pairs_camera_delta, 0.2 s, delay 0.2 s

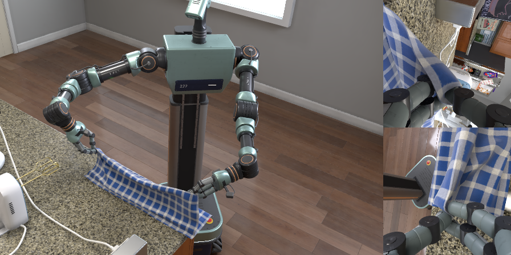R -413 86 1639, 42 61 67, -38 79 -48, 0, tips 0 -4 144, 12 9 145, -12 4 148. L 4 239 1434, -90 40 -18, -11 -59 -80, 0, tips 0 4 145, 12 -5 148, -12 -4 147. Camera 2061, 6 -82 -56

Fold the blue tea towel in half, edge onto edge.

R: position x=+17 y=+14 z=+39 rotation rx=+6.9 ry=+4.0 rz=-3.4 grip=+1 thumb thumb_x=+0 thumb_y=+9 thumb_z=-4 index index_x=+0 index_y=-4 index_z=-1 middle middle_x=+0 middle_y=-11 middle_z=-5 | L: position x=+17 y=+13 z=+43 rotation rx=-4.4 ry=+7.4 rz=-0.7 thumb thumb_x=+0 thumb_y=-13 thumb_z=-7 index index_x=+0 index_y=+13 index_z=-6 middle middle_x=+0 middle_y=+11 middle_z=-5
